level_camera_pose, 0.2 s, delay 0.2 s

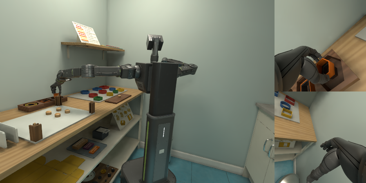R 239 180 1674, 0 100 0, -45 0 89, 81, tips 13 -10 103, 18 89 104, 3 90 105, -11 90 102, -24 88 86. L -677 333 1231, -1 100 0, 94 1 -35, 45, tips 13 -10 104, 20 -68 105, 5 -68 105, -9 -36 47, -18 -35 42. Base. Camera 406, 1 22 98, 100 -6 0
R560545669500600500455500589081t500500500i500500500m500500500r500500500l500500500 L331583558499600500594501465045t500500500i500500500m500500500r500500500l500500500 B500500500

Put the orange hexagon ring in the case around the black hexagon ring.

L331586558499600500594501465030t501486498i501506500m500509498
